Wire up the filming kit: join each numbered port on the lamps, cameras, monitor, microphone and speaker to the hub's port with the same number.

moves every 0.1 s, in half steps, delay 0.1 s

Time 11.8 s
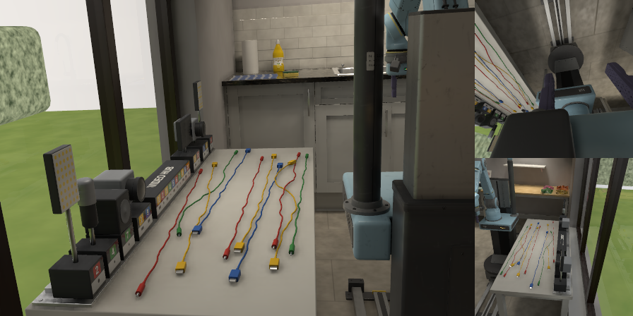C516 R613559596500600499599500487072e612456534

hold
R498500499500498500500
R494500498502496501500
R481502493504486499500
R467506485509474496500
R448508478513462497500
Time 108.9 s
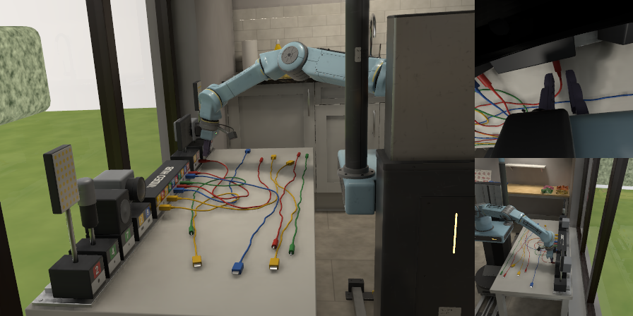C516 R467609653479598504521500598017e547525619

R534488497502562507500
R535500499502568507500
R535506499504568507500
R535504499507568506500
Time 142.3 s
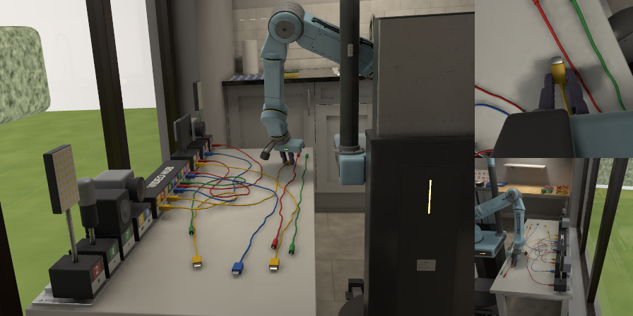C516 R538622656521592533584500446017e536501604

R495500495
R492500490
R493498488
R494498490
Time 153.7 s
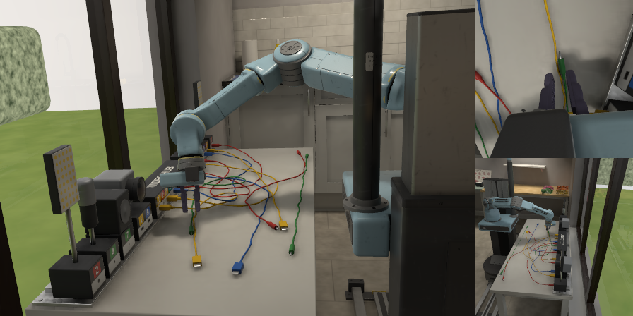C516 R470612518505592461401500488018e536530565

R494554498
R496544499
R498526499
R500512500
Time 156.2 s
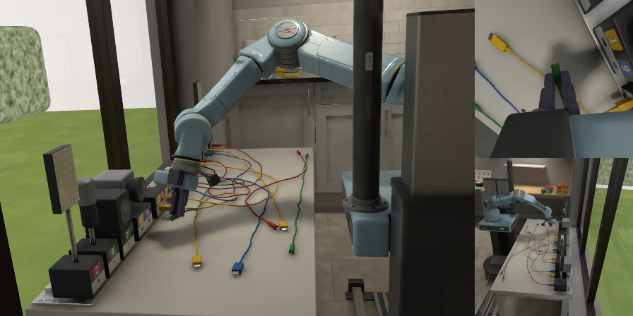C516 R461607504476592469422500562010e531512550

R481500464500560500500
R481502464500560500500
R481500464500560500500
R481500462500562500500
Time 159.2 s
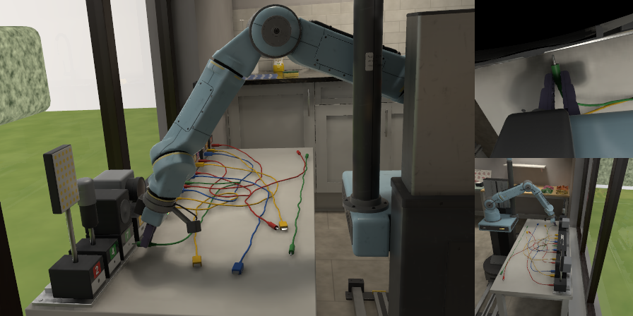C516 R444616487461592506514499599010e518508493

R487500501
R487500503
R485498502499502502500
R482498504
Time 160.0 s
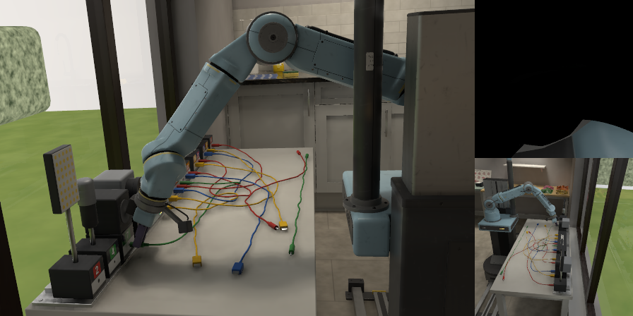C516 R440616487462592506515500599010e517511495

R491498504
R493498502
R498498501
R504498501
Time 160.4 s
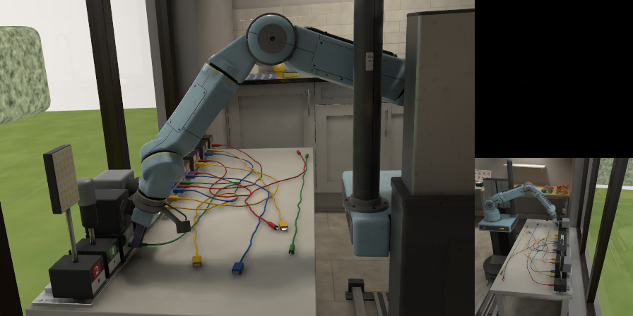C516 R440616488461592506515500599010e517511495

hold
R504498501500500500500
hold
hold
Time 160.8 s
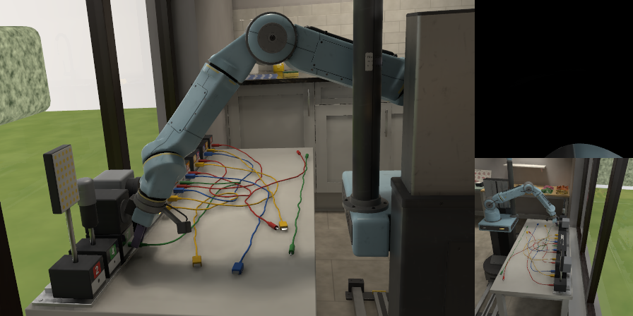C516 R440616488461592506514500599010e517511495

R504498501500500500510
R504498501500500500507
hold
hold
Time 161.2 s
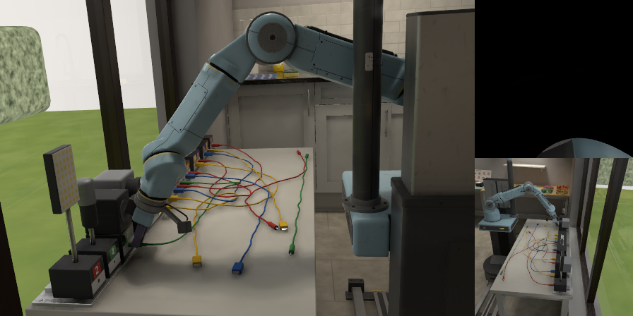C516 R441616488460592505514500599017e517510495

R502494501
R504484499
R509470498
R512458495501496498500
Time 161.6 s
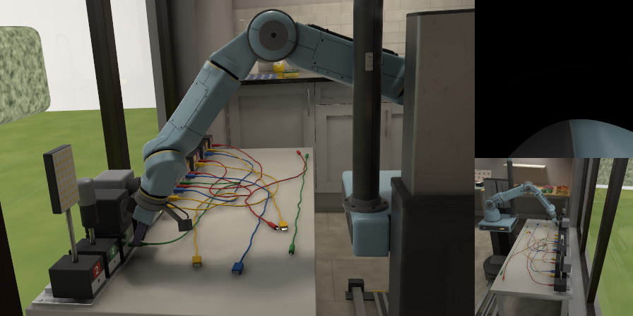C516 R441613488461592506514500599017e518507495

R518458494501484498500
R524468494500470500500
R529482491500456500507
R534496488500444500500
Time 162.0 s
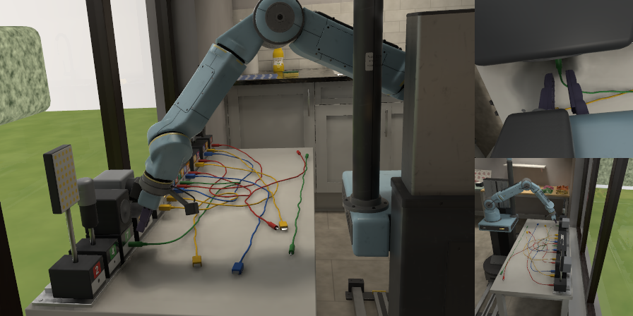C516 R447605486461592497493500600021e522500502

R538504490500436500500
R540506490500434500500
R540506490500436500500
R540506490500434500500
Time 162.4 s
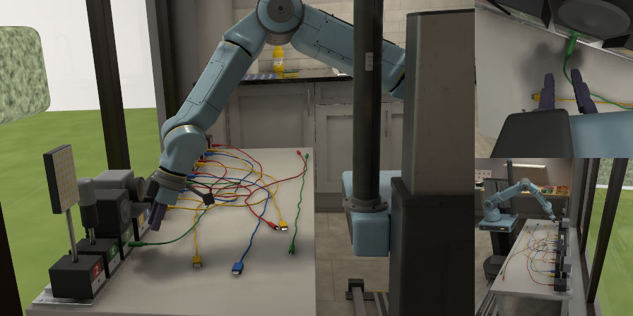C516 R455606483466592480447499585024e524502521

R542506491501434498500
R541506492501436498500
R542506491500434500500
R544506491500434500500
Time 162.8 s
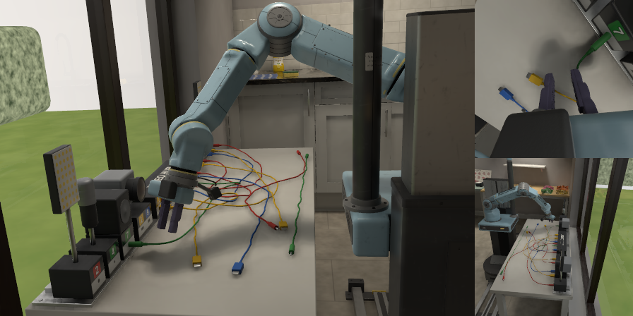C516 R463607481479592468416499554024e526510538

R543506493501436498500
R541506492499434498500
R537508493498440499500
R535514495500450500500
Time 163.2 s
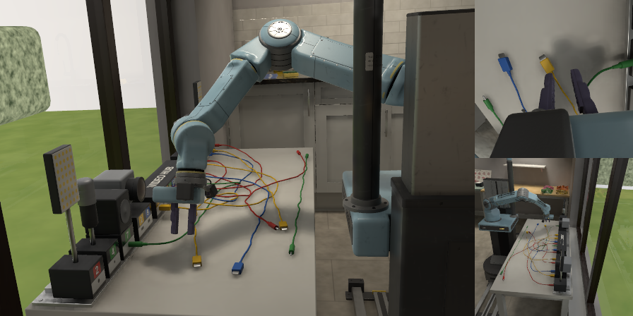C516 R473608479499592461400500502024e526518546

R526518495500464500500
R513520497500478500500
R504518499
R502516501
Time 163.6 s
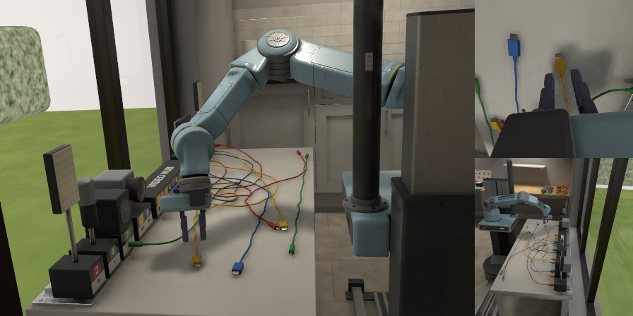C516 R477611479506592461401499484024e525522546

R500510500501500498500
R500504500
R500502500500500500500
R500500500
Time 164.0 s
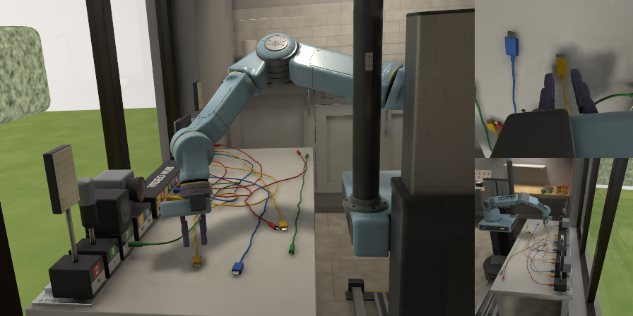C516 R477613479507592462401500483024e524523546

hold
R500504500
R501512498500504500500
R499522498500506500500
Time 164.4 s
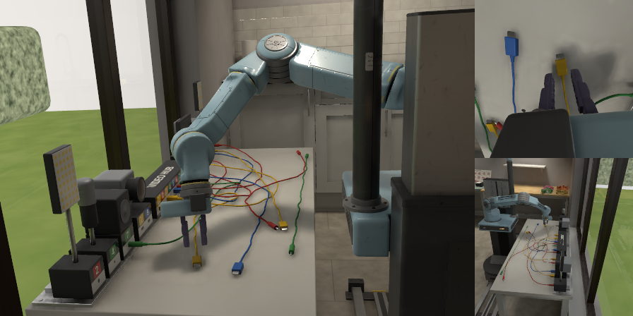C516 R477614479506592461401500484024e524524546

R499534498500506500500
R501536498
R501530498
R500518500
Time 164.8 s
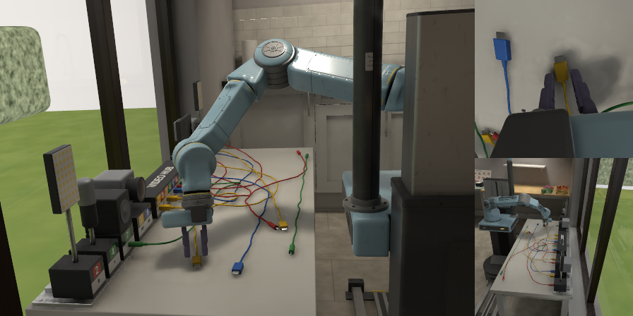C516 R477621478505592461401500487024e522528545

hold
hold
R500502500500502500475
hold
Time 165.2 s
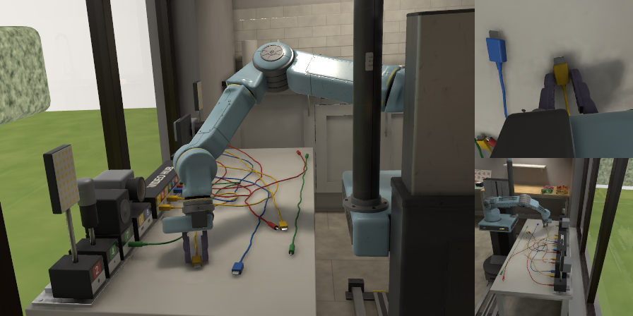C516 R477622478505592461401500487024e522528545

hold
hold
hold
hold
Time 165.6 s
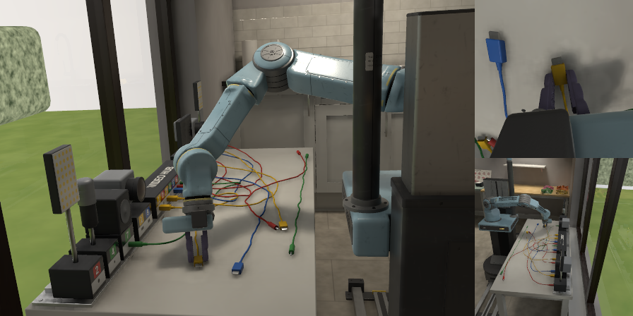C516 R477622478505592461401500488018e522528545

hold
hold
R500488500
R498470499
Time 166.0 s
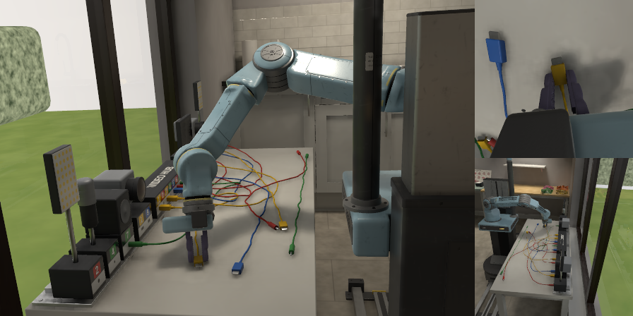C516 R477621478505592461401500488017e523528545

R494446500500504500500
R487430503500512500500
R472422505500528500500
R457424505500544500500
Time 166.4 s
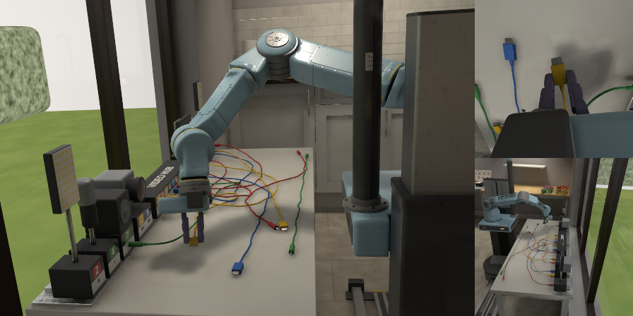C516 R474607479500592461400500500017e526518545

R451442505500556500500
R450462507500566500500e507458475
R448482517499570502500e503464472
R449498530499570502500e500466463
